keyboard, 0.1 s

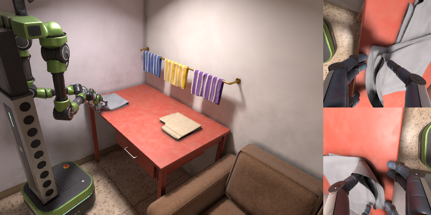R -465 937 1677, 30 92 25, -66 39 -64, 44, tips 0 -31 146, 12 30 147, -12 30 147. L -551 938 1781, 30 92 25, 61 -38 70, 44, tips 0 31 145, 12 -30 146, -12 -30 146. Base. Camera 1747, 2 47 88, 100 -4 0

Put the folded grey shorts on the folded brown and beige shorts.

R> a2 s2 L> a3 s2 k1 j1
